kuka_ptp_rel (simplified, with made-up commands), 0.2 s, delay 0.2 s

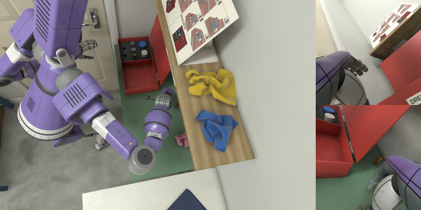R joints 42 90 -33 125 70 -39 20, 423 -300 98, -2 5 -100, 92 39 0, 21, tips 15 22 124, 15 73 126, 6 43 74, -10 40 66. L joints -34 13 9 129 -5 38 19, 285 200 101, 90 -22 -37, -36 9 -93, 96, tips 15 12 123, 21 -106 124, 4 -106 125, -13 -107 122. Torso joints 419. Base. Camera 43 -539 1113, 30 21 -93, 76 -64 11

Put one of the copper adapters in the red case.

R: PTP_REL {A1 3.17, A2 -5.76, A3 1.02, A4 -8.75, A5 3.97, A6 -4.36, A7 -9.39}
R: GRIP(21.1)
